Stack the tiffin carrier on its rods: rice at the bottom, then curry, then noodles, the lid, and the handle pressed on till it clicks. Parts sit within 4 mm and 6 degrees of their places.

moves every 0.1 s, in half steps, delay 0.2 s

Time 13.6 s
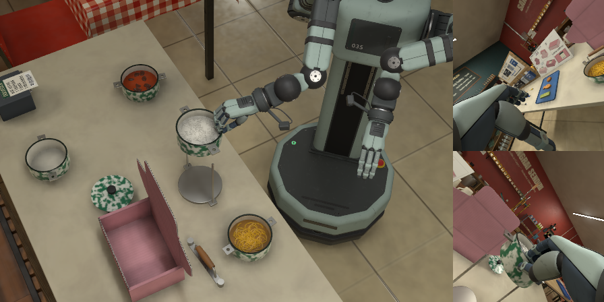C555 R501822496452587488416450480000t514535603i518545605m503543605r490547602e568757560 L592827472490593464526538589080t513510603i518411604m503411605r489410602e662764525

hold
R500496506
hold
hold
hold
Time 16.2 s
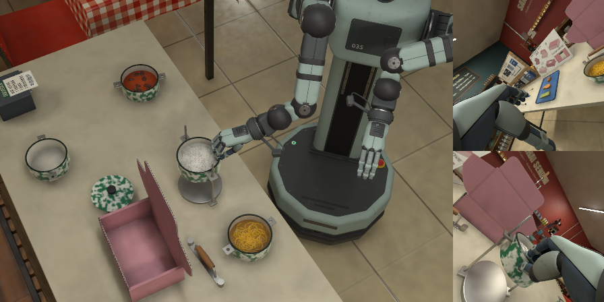C555 R500860497456589489413455481000t513535603i518545605m504543605r490547602e562779543 L592827472490593464526537589080t513510603i518411604m503411605r489410602e662764525

R502554504
R502540504
R502530504500500500500t501531481i498479488m501489493r500496498
Rt499512495i499492497m500496498r500499499
R503504503t500499500i500501500m501500500r500501500
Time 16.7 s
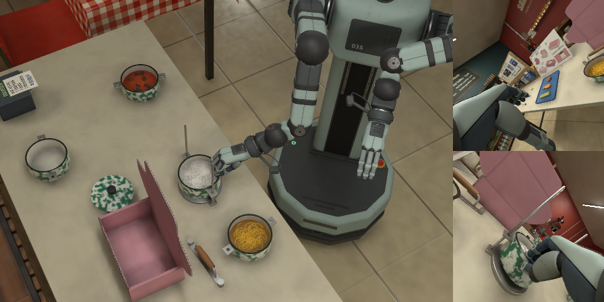C555 R500877497457590488413456480000t513535603i518545605m504543605r490547602e560791538 L592827472490593464526538589080t513510603i518411604m503411605r489410602e662764525

Rm501500500
Rm500501500r500501500
Rt500499500i500500499m500501500
Rt500498499i500502499m500503499r500503500
Rt500493500i500506499m500509499r500506500 L500498503
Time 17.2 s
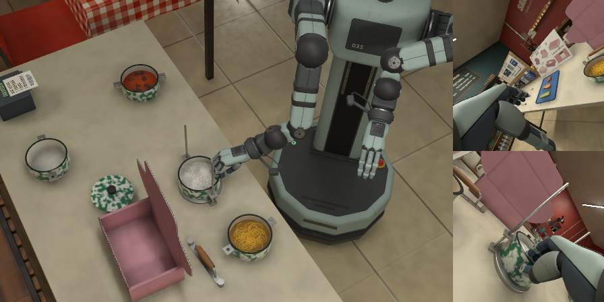C555 R500878497457589488413455480001t513533603i518547605m503545606r490549602e560791538 L592827472490593464526538589080t513510603i518411604m503411605r489410602e662764525

Rt499488501i500511500m501513499r500510500
Rt499491501r500507500
Ri500504501m500505501
Rt500499501m500500501r500500501
Rr500499500
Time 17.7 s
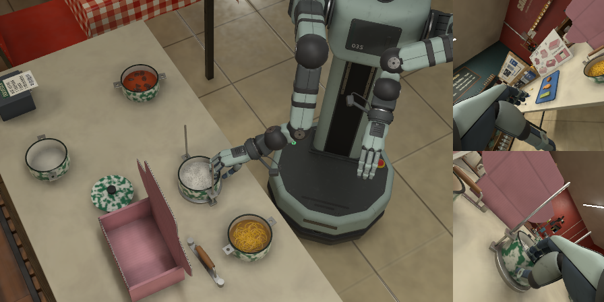C555 R500879497457590489413456480023t513522604i518558605m504558605r490558602e560792538 L592827472490593464526538589080t513510603i518411604m503411605r489410602e662764525

Rm500499500
R500498503
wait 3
R500472503
R500448506
R499442520500506500500
